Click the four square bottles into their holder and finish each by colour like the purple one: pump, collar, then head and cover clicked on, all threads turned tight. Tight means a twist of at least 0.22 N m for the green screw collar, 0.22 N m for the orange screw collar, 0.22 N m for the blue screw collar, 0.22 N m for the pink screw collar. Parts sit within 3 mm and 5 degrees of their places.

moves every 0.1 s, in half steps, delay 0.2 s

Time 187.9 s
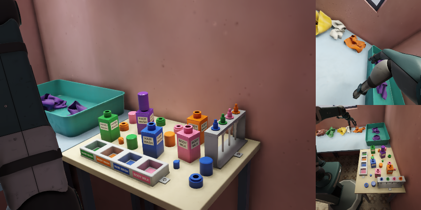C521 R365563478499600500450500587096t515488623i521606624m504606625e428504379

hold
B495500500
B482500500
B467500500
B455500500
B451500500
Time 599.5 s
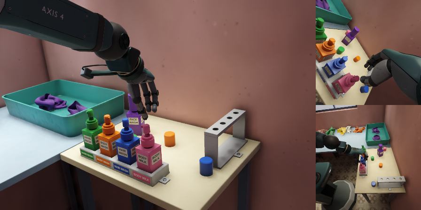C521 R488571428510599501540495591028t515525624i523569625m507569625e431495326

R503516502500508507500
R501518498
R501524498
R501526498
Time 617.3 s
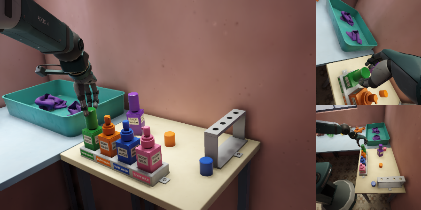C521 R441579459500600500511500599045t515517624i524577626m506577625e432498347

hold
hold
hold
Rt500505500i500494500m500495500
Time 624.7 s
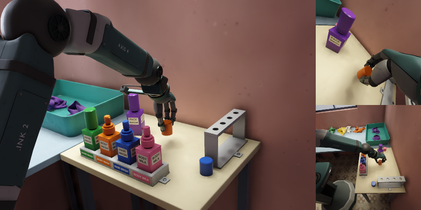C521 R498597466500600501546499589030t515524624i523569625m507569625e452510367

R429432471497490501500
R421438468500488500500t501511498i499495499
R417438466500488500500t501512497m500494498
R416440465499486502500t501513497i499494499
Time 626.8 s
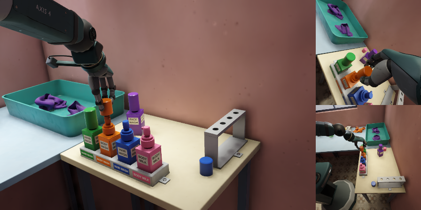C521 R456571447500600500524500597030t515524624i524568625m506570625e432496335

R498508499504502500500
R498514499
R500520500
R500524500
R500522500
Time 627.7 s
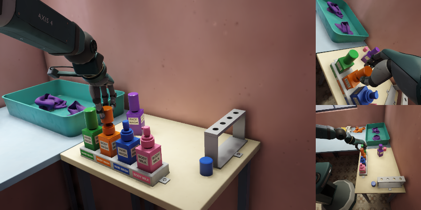C521 R456577447500600502524498597030t515524624i524568625m506570625e433496337

R500512500
hold
Rt500510498i499496499m501495499
Rt501511498i499495499
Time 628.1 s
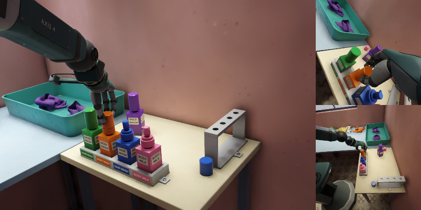C521 R456581448500600502524498597030t515524624i524568625m506569625e433496338

Rt500509499i499496499m500495499
Rt500503500i500499500m499498500
Rt500499500i500501500m499501500
Rt500497500i500503500m500503500
Rt500495500i500505500m500505500
Rt500494500i500507500m500506500
Rt500496500i500505500m500504500
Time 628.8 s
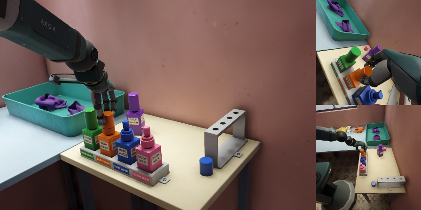C521 R456581448500600502524498597033t515522624i524570625m506571625e433496338

hold
R500496500
R502472501
R501448506
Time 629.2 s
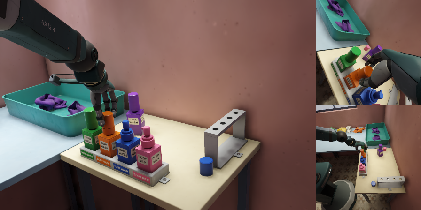C521 R456581448500600502524498597044t515517624i524576625m506576626e433496338

R505446518498500499500
R509460530497498501500
R510490533497500501500
R506512528497500501500
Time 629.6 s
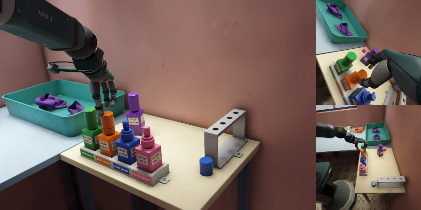C521 R456573449500600502524498597044t515517624i524576625m506577626e433496337

R504520517
R501518506
R501518498
R501522498
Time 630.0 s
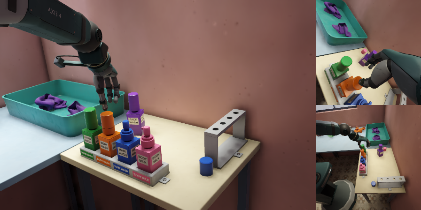C521 R458573455500600499524501597044t515517624i524576625m506577626e434497343

R501526498
R501534498t500501500
R501534498
R501530498t500500501
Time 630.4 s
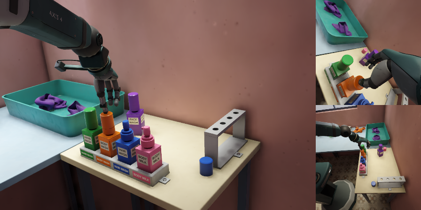C521 R458575455500600500524500597045t515517624i524576625m506577626e435497344

R502520501
R502508501
R502496501
R501482498t501499501
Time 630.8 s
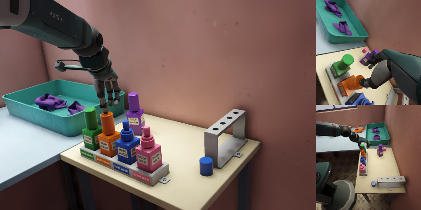C521 R458576455499600499524502597043t515518623i524576625m506577626e435497345

R498468484
R493464470
R493492467
R494522472t500500499
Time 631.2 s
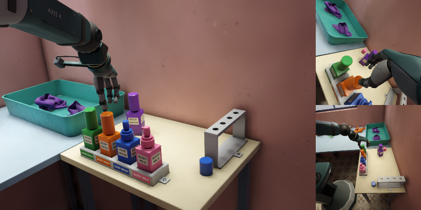C521 R458573454500600499524501597044t515517625i524576625m506577626e434497342

R496544483
R498552492
R499542497
R500524500
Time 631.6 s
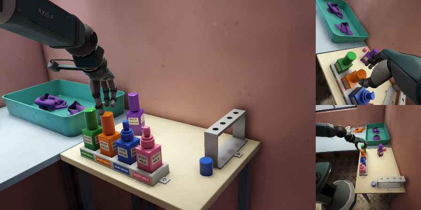C521 R456573448500600500524500597044t515517625i524576625m506577626e433496337

R500510500
R500504500
hold
hold
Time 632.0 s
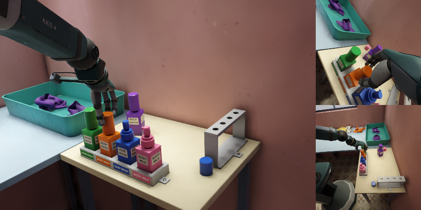C521 R456581447500600500524500597044t515517624i524576625m506577626e433496339

R500500500t500505500i500495500m500495500
hold
Ri500495500m500495500
Rt500503500i500495500m500495500
Rt500503500i500495500m500495500
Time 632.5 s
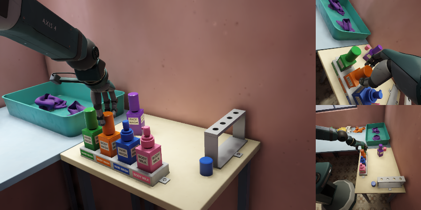C521 R456581447500600500524500597037t515520624i524573625m506573626e433496339

Rt500503500i499500500m500500499
Rt500499500i499499500m500498499
Rt499500500i499498499
hold
Rt500501500i500498500
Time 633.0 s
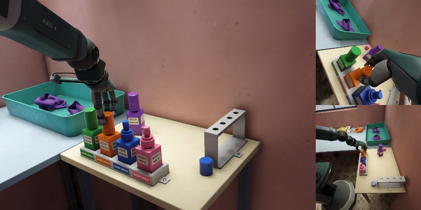C521 R456581448500600500524500597033t515522624i524570625m506570625e433496339

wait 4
R500498500
R500496500
R501494498
hold
hold
hold
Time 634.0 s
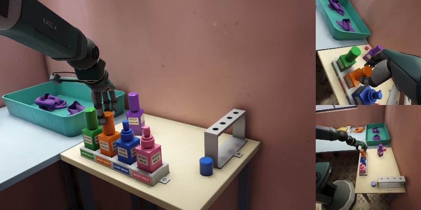C521 R456581448500600500524500597032t515522624i524570626m506570626e433496339

R498498499t500499500i500499500m500499500
Rt500495500i500504500m501504500
Rt500491500i500509500m501509500
Rt500491500i500511499m500510499
hold
Rm500504500
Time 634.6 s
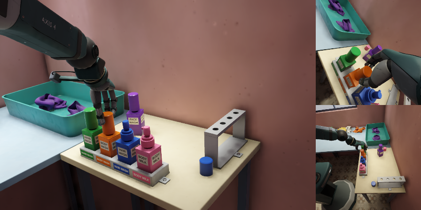C521 R456581447500600500524500597045t515516624i524576626m507576626e433496338

Ri500501500
hold
R506486499502502501500
R512460496503506502500
R526446489506516506500
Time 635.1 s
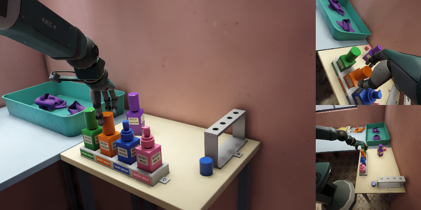C521 R456581447500600500524500597054t515512624i524582625m507582625e433496338

R551450480509532513500
R570466473512542518500
R576482471515546517500
R576492471517546518500
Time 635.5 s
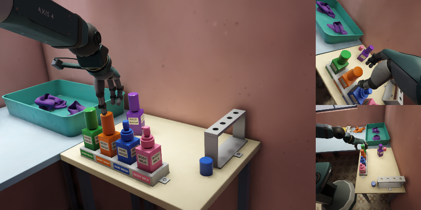C521 R460572446497600503533498594054t515512624i524582625m507582625e432495333

R577498469517546518500
R578500467518546516500
R578500467518546516500
R578498467520546517500
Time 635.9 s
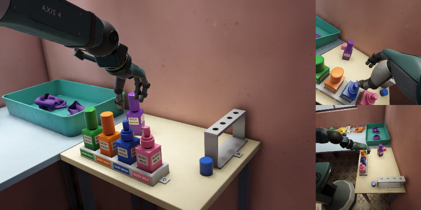C521 R477568440485597520567495574054t515512624i524582625m507582625e432495329

R579498466521544516500
R579498466522544514500
R579500466524544515500
R580504464524544515500
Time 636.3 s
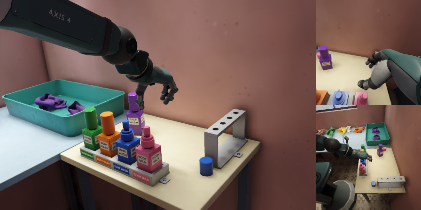C521 R493568434483590540589496546054t515512624i524582625m507582625e431495327

R580510464524542515500
R574528467524538515500
R566554471521534511500
R553572477516526508500
